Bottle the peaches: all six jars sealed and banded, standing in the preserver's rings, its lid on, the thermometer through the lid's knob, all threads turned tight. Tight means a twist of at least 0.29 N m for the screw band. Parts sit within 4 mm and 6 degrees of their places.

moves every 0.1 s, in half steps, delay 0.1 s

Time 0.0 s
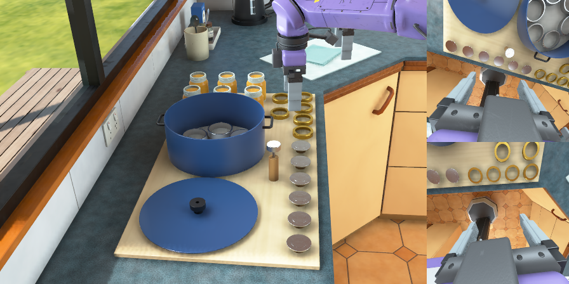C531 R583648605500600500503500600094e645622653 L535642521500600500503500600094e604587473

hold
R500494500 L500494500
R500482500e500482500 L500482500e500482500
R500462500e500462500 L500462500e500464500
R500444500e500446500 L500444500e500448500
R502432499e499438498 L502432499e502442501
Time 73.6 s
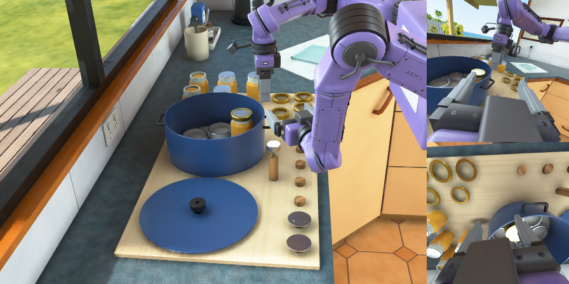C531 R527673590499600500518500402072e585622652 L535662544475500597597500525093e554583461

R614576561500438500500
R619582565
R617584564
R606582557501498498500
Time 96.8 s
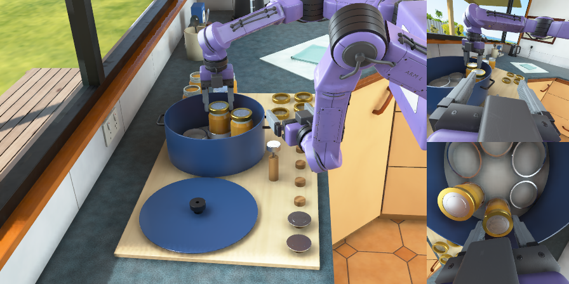C531 R490682592500600500400500499061e564618631 L535661544475500597597500525094e554583460

hold
hold
hold
R500498500
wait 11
R500500500500500500510
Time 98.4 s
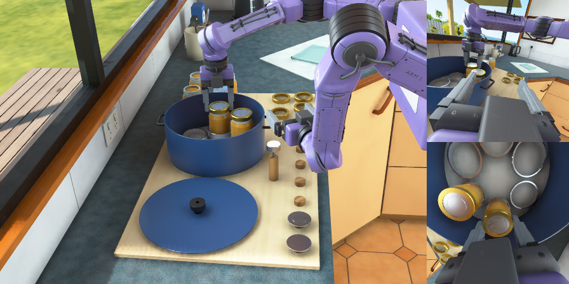C531 R490682592500600500400500499061e564618631 L535662544475500597597500525094e554583460

hold
hold
hold
hold
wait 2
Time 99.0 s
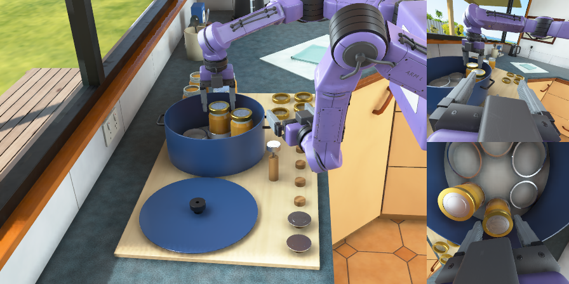C531 R490682592500600500400500499071e564618631 L535662544475500597597500525094e554583460

R499502502
hold
hold
R500500500
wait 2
R500488500
R502472501500498500500
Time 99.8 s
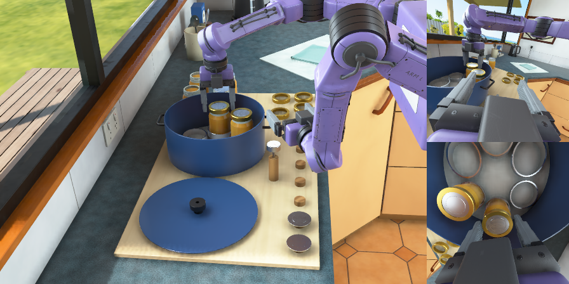C531 R490682592500600500400500499071e564618631 L535661544475500597597500525094e554583460

R502440501500490500500
R508414502500480500500
R526408512500460500500e522468525
R551420525500444500503e537476546
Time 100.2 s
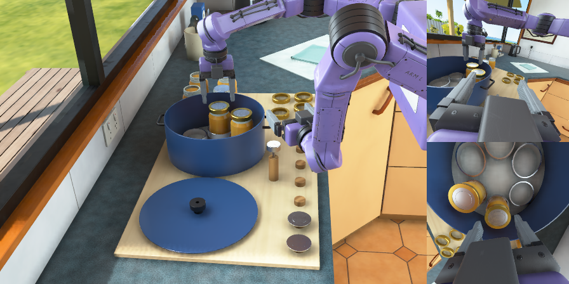C531 R491673592500600500400500493071e564615631 L535662544475500597597500525094e554583460

R584454541500424500500e565496577
R609486556500412500500e584516592
R627518565500400500500
R637542568501394498500
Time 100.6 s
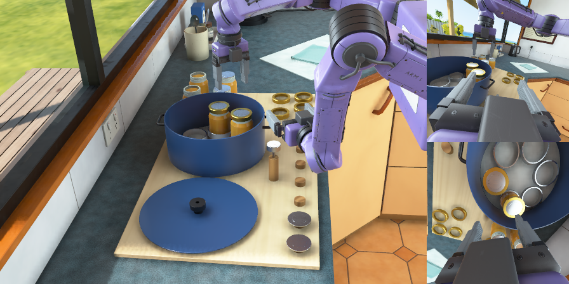C531 R503666598499600500411499454074e573613641 L535662544475500597597500525094e554583460

R639558569501392498500
R637566566501392498500
R635572566501392498500
R636574564501390498500
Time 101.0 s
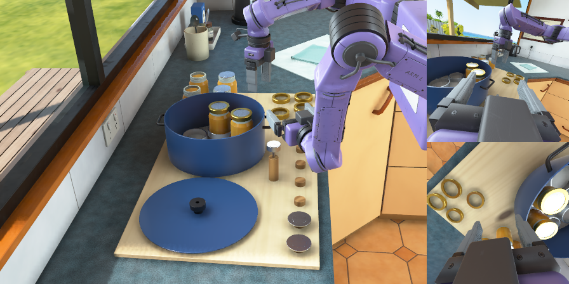C531 R527676611499600500459500409074e597620658 L535661544475500597597500525094e554583460

R635574566501390498500
R634574563501392498500
R624572560501398498500
R610570552501406498500
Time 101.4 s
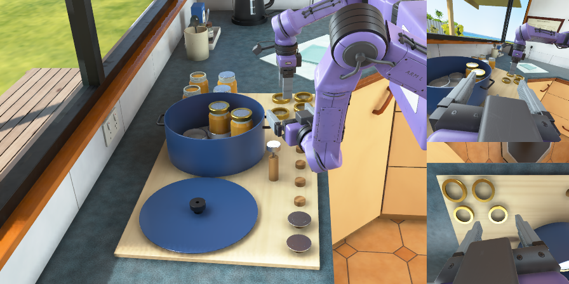C531 R548687621499600500517500401074e620623664 L535661544475500597597500525094e554583460

R581562538500426500500
R550550522500446500500
R524532511
R507516504501486498500
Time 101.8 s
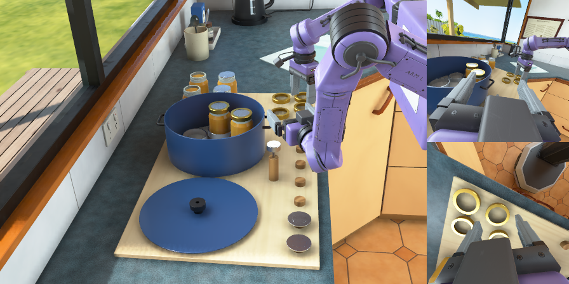C531 R559696626499600500550500413074e632623663 L535661544475500597597500525094e554583460

hold
hold
hold
hold
hold
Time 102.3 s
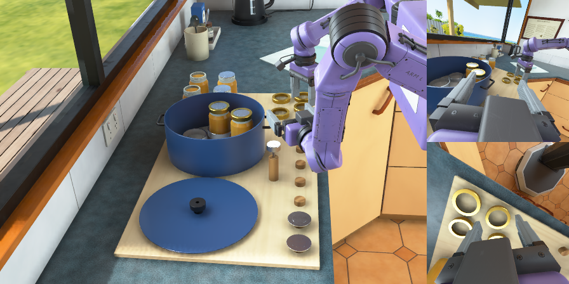C531 R559697626500600500551500414074e632623663 L535661544475500597597500525094e554583460

R500506500
R500516500
R500530500
R500540500
R500540500
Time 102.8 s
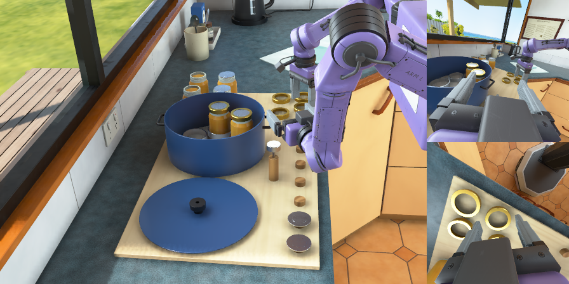C531 R559699626500600500551500414074e631623663 L535661544475500597597500525094e554583460

R501532498
R500520500
hold
hold
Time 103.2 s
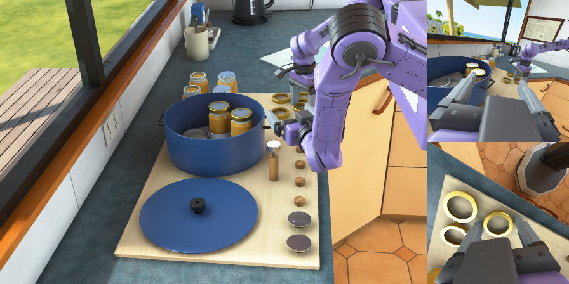C531 R559704626500600500551500414074e629624664 L535662544475500597597500525094e554583460

hold
R501500498500500500476
hold
hold
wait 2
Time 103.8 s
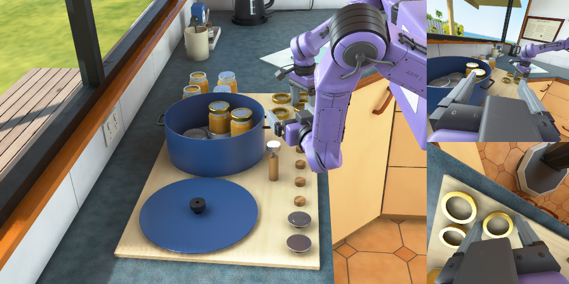C531 R559705626500600500551500414061e629624664 L535661544475500597597500525094e554583460

hold
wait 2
R500484500
R498468501
R483440501500504500500
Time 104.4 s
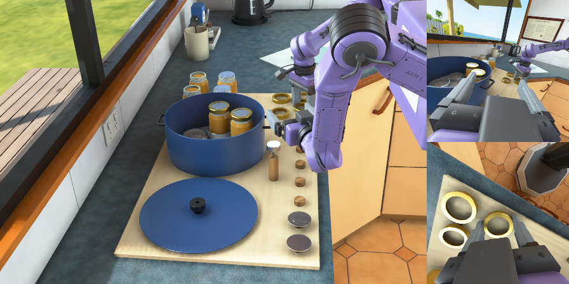C531 R559704626500600500551500414061e630624664 L535662544475500597597500525094e554583460

R465422500500510500500
R427412500500516500500
R396416500500518500500
R367428500500520500500
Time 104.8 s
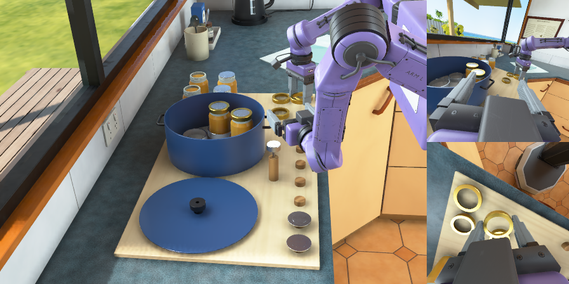C531 R553692626500600500547500412061e624623664 L536661544475500597597500525094e554583460

R352440500500520500500e369500484 Le500500500
R344448499500522500500
R342454499499522502500
R340458498501522502500
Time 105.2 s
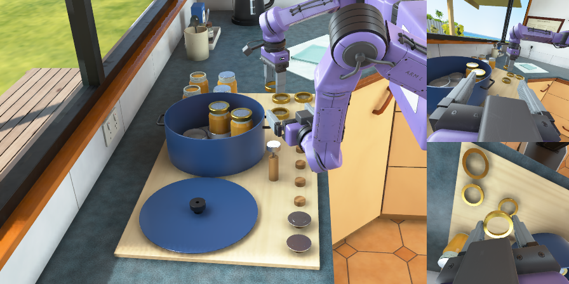C531 R532683626501600500538499407061e608623662 L535662544475500597597500525094e554583460

R342460501501522502500
R348466500501520502500e375494433
R363474500501518502500
R396492500501514502500
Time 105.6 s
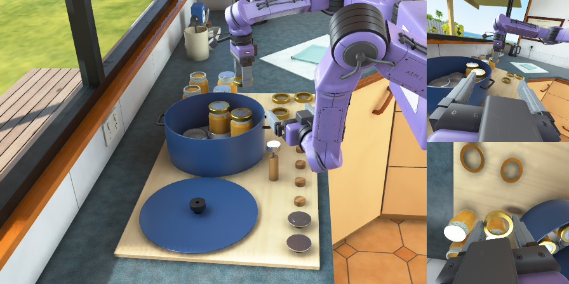C531 R504676626501600499525499403061e582621650 L535661544475500597597500525094e554583460

R434510500501510502500
R466514503501506502500
R487512502
R497506503
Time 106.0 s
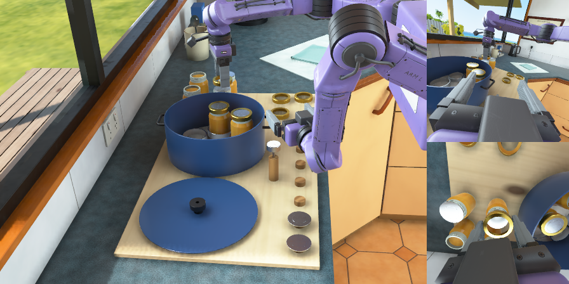C531 R493677626500600500520500402061e575622645 L535662544475500597597500525094e554583460

hold
hold
hold
hold
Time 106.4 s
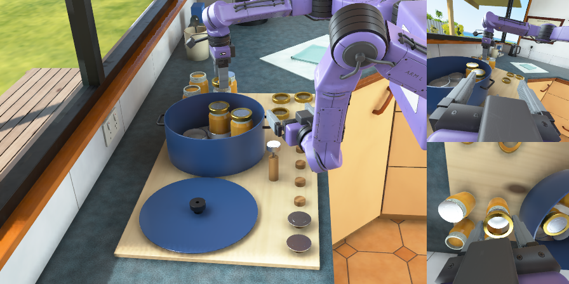C531 R493677626500600500519500402061e575622645 L535661544475500597597500525094e554583460

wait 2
R500504500
R501512498
R502524499
R502532499
R502532501
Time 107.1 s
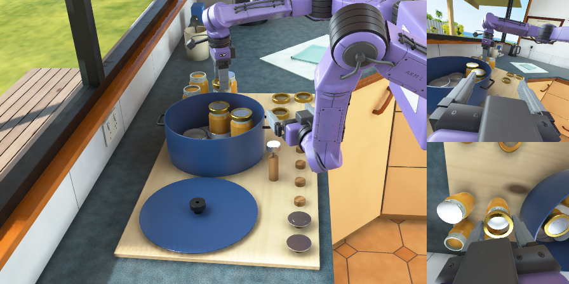C531 R493679626500600500519500402061e575623645 L535661544475500597597500525094e554583460

R500526500
R500516500
R500508500500504500500
R500508500500524500500
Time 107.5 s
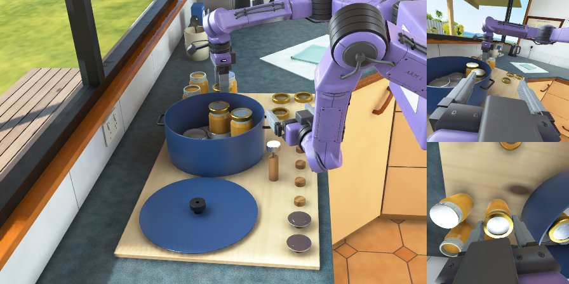C531 R493683626500600500519500402061e575623645 L535661544475500597597500525094e554583460

R500508500500550500500e498504499
R500508500500588500500
R500508500500618500500
R500508500500638500500
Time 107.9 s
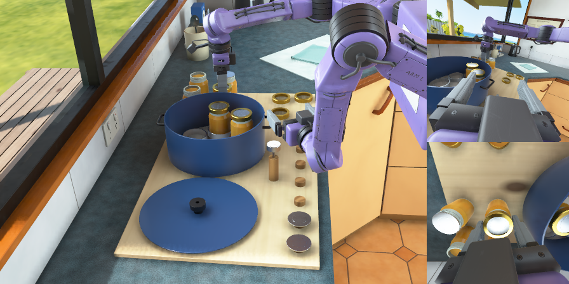C531 R493683626500600500498500400061e575623645 L535661544475500597597500525094e554583460

R500508500500648500500e498486499
R500508500500650500500e499486498
R500508500500652500500e497486497
R502508501500652500500e498488499
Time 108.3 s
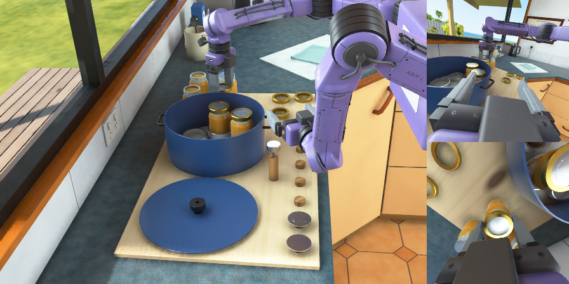C531 R493683626500600500422500437061e575620644 L535661544475500597597500525094e555583460

R502510501500652500500
R502510501498652499500
R502510501498652499500
R502510501498652499500e497486497
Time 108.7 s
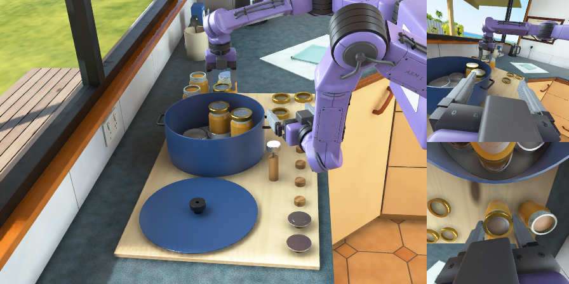C531 R493683626499600500401499515061e575617644 L535661544475500597597500525094e554583460

R502510501501652498500e499488496
R502510501499652498500
R502510501499652498500
R502510501498652499500
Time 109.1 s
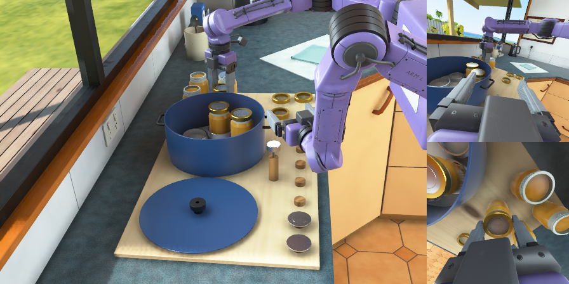C531 R493683626500600500444500583061e574614643 L535661544475500597597500525094e554583460

R502510501500652500500e496478493
R502510501500652500500e496480493
R502510499498652499500e494482492
R502510499498652499500e496482493
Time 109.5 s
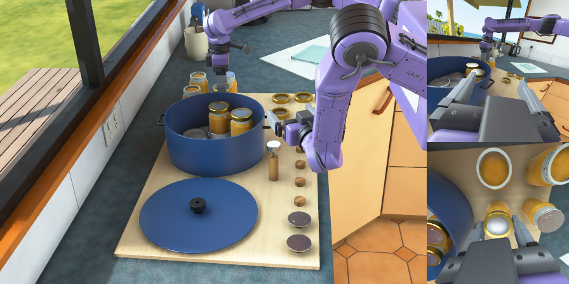C531 R493683626500600500524500597061e574610642 L535661544475500597597500525094e554583460

R502510499498652499500e496482493
R502510499498652499500e498482493
R502510499498652499500e494480490
R501510498498652499500e494476486
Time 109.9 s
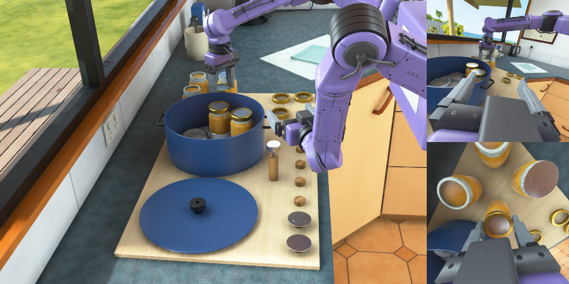C531 R493683626500600500588500548061e573607640 L535661544475500597597500525094e554583460

R501510498498644499500e494478486
R501510498498606499500e494486490
R501510498500562500500
hold
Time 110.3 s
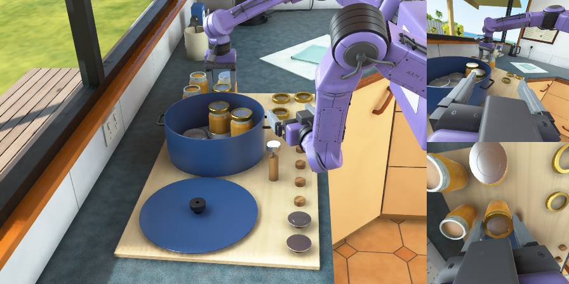C531 R493683626500600500598500478061e572604639 L535661544475500597597500525094e554583460

hold
hold
hold
R501494498
R501476498500498500500
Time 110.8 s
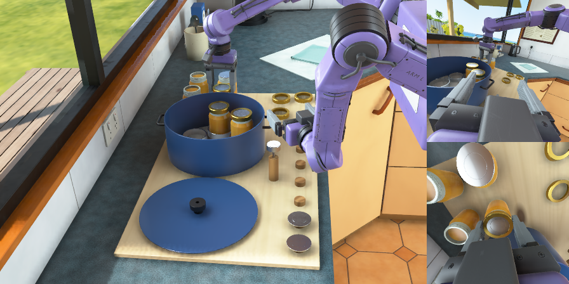C531 R493683626500600500596500472061e572603638 L535661544475500597597500525094e554583460

R501440498500488500500
R501404498500470500500
R507382491500430500500e521470508
R511376482500392500500e521480512
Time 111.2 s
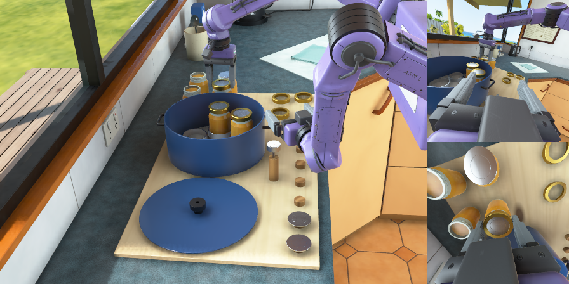C531 R493675626500600500598500481061e574599639 L535662544475500597597500525094e555583460

R519384470500364500500
R525394457500352500500
R533412441500348500500e521486512
R542424425500346500500e519492514
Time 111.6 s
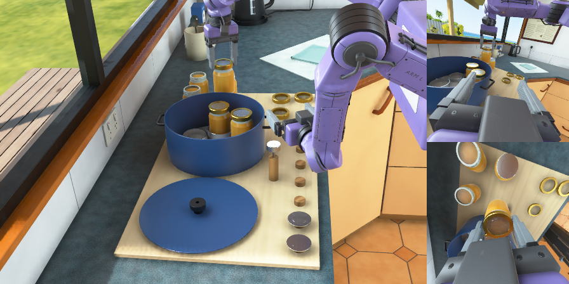C531 R496657622500600500587500550061e578596641 L535662544475500597597500525094e554583460

R551440415500346500500e513498512
R555454408500346500500e511502512
R558468404500346500500e506506508
R558480400500346500500e498514506
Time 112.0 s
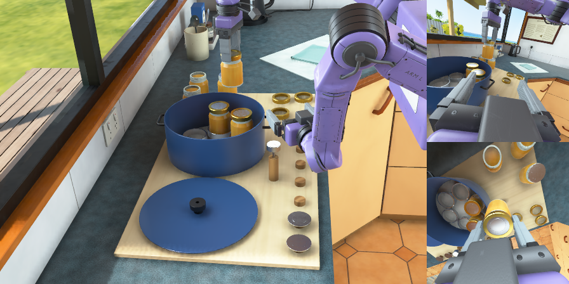C531 R504648608500600500521500598061e580596643 L535661544475500597597500525094e554583460

R560488399501346498500e493516502
R560496399501346498500e488520499
R560498399501346498500e483520493
R560502399498348499500e478522490
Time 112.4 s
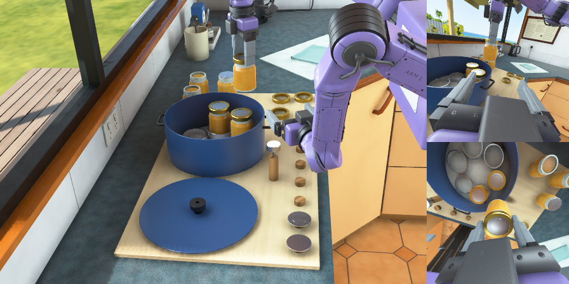C531 R513647593500600501440499580061e579599643 L535662544475500597597500525094e554583460

R560502400498348499500e473522484
R558502400498348499500e468526481
R556502399500348500500e462526473
R554502397500348500500e458526465
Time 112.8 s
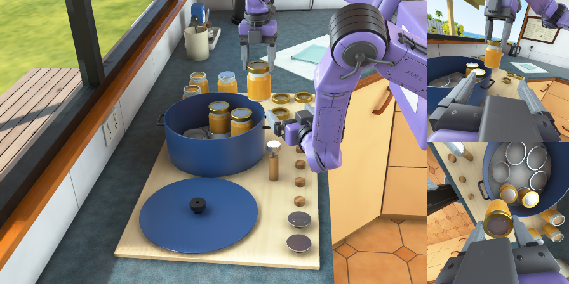C531 R522647577500600500400500508061e574603640 L535662544475500597597500525094e554583460

R552504396500348500500e454530458
R550504396500348500500e450536450
R546504397500348500500e446540441
R542506396500354500500e446538433
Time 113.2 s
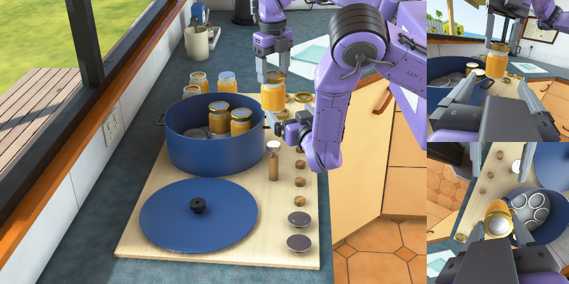C531 R529648562500600500421500439061e568607635 L535662544475500597597500525094e555583460

R534506404500380500500e451532430
R527506414498410499500
R520504431498448499500
R515502446
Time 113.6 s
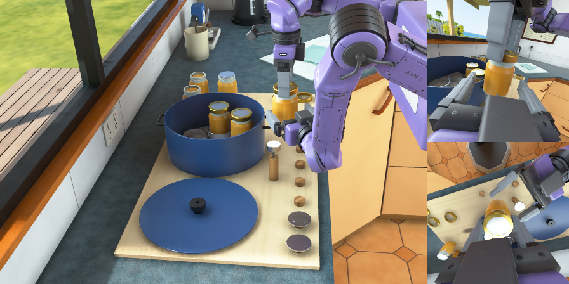C531 R535649545500600500484500401061e559613622 L535661544475500597597500525094e554583460

R511500468
R507498483500498500500
hold
hold
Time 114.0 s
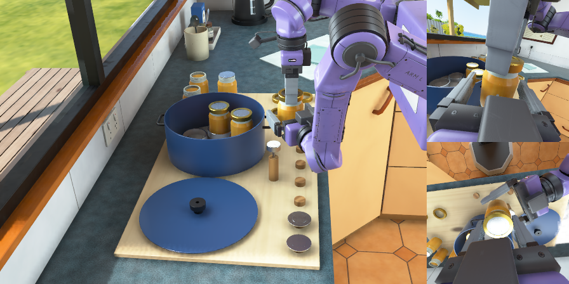C531 R537650539500600500491500400061e558613619 L535662544475500597597500525094e554583460

hold
L500500500500500500461
hold
hold
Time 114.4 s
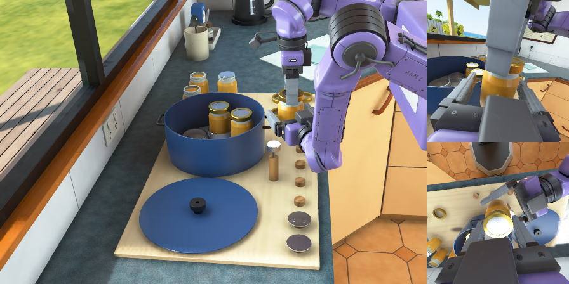C531 R537650539500600500491500400061e558613619 L535662544475500597597500525067e554583460

R502498501
R502498501500504500500
R502498501500522500500
R502498501500548500500e504480501
R502498501500584500500 L501498498
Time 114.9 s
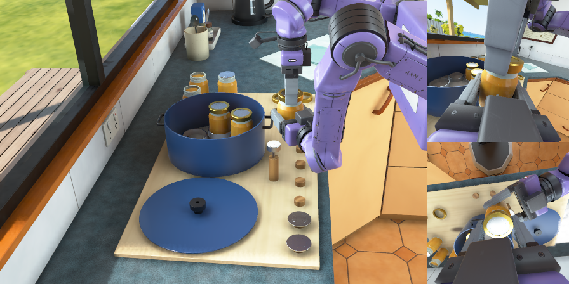C531 R537650539500600500489500401061e558612619 L535662544475500597597500525067e554583461

R502498501500614500500e511454505
R502498501501634498500
R502498501501642498500e516440501
R501500502501644498500
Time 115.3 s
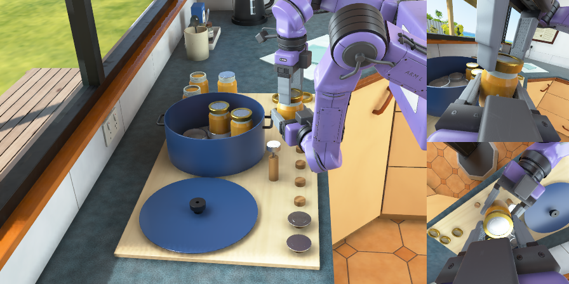C531 R537650539500600499433499426061e560604620 L535662544475500597597500525067e554583460

R503500503502646499500e520438495
R503498503502646499500
R503498503502646499500e522438490
R504500501501646498500
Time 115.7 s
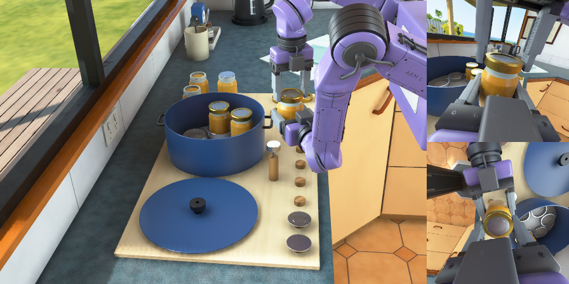C531 R537650539499600499400499496061e563594619 L535662544475500597597500525067e555583461

R504500501501646498500e525440484
R504500501501646498500
R504500501501646496500e529440479
R504498501501646498500
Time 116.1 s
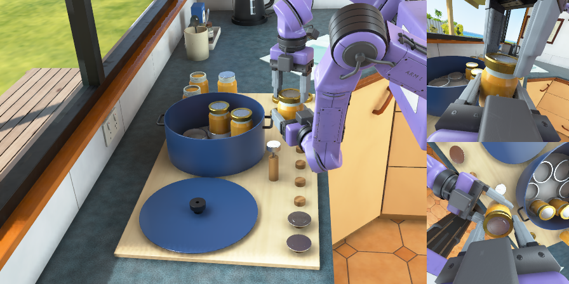C531 R537650539499600500427500569061e568584617 L535662544475500597597500525067e555583460

R504498501501646498500e532442474
R502500501501646498500
R502500501501646498500e537444467
R502500501501646498500
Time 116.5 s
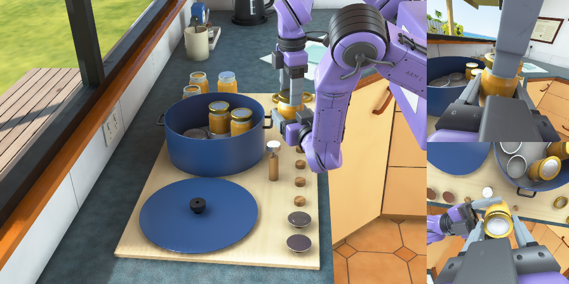C531 R537650539500600500498500600061e573575613 L535662544475500597597500525067e554583460

R504500501501646498500e542442456
R504500501502646499500
R504500501502642499500e543450450
R504500501502620499500
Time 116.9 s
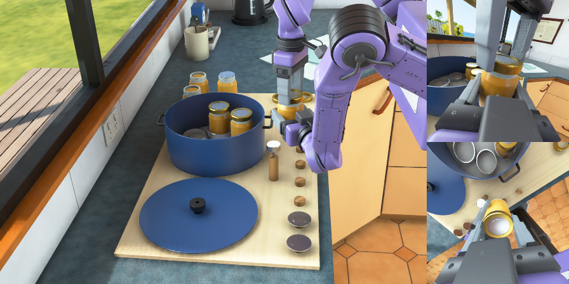C531 R537651539500600499570501571061e580566605 L535662544475500597597500525067e554584460

R502498501502594499500
R501498502502568499500
R501500502501552498500
R502500501501536498500
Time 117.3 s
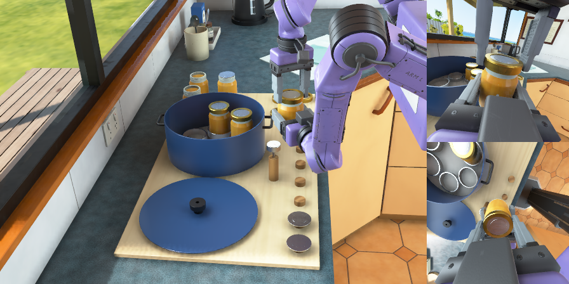C531 R537651539500600499595500531061e584562601 L536662544476500597597500524067e554583460

hold
R502498501500510500500
L498498501
hold
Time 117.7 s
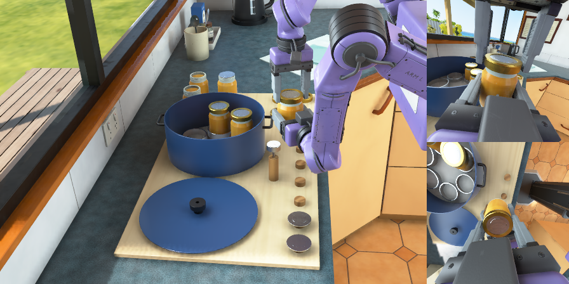C531 R537651539500600500599500517061e585561599 L536662544477500597597500523065e555583460

hold
L498498499501496498529
hold
R502498499
L502500501
